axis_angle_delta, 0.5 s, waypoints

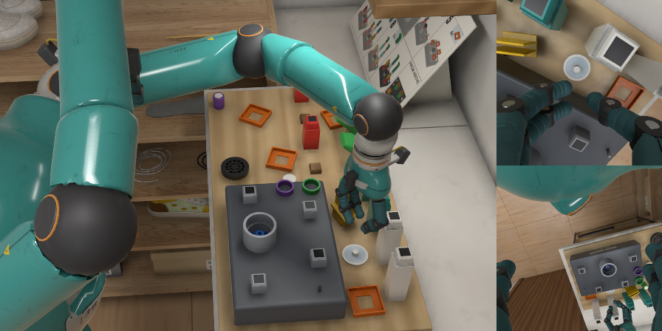R 216 44 401, 0 0 -100, 0 100 0, 126, tips 0 -75 146, 12 74 147, -12 74 147. L 574 170 123, 0 0 -100, 64 -77 0, 14, tips 0 16 145, 12 -15 147, -12 -15 147. Base. Camera 495 -622 1030, -10 70 -71, 99 14 0

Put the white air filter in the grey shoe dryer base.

right position: 0.0 0.0 0.0
left position: 0.8 0.2 -5.6; rotation: -0.10 -0.17 0.98 2.8; gripper: 1.4; thumb: 0.0 0.0 0.0; index: 0.0 0.0 0.0; middle: 0.0 0.0 0.0
